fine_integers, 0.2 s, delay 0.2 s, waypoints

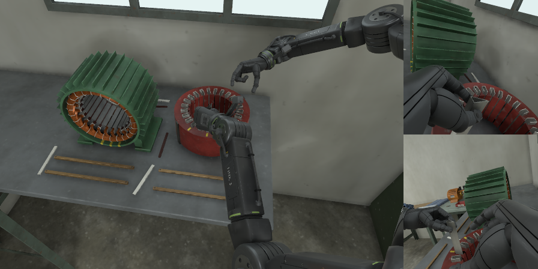R 570 -219 221, -31 82 -48, 86 45 22, 39, tips 13 4 105, 13 75 106, 5 37 63, -8 34 56, -18 33 50. L 602 -89 192, 32 -78 -54, -92 -39 1, 0, tips 12 -32 103, 13 -49 105, 6 -37 57, -9 -35 50, -18 -33 46. Base. Camera 248 386 742, 42 -52 -75, -78 -63 0
57048,-21877,22123,-10098,-19486,-8728,3915,1290,393,10478,1264,7473,10561,534,3663,6288,-823,3394,5600,-1816,3269,4987,60204,-8909,19206,19732,-12979,10719,0,1247,-3234,10345,1339,-4851,10464,564,-3669,5698,-852,-3504,5035,-1813,-3335,4579,0,0,0

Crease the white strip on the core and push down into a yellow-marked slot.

56953,-21938,22162,-10099,-19493,-8728,3935,1292,361,10477,1268,7493,10560,535,3665,6299,-825,3398,5615,-1808,3276,5055,60017,-8202,16811,19903,-13059,10526,0,1229,-3441,10275,1345,-4592,10382,558,-3683,5651,-870,-3492,4892,-1778,-3436,4459,-16,-3,-1
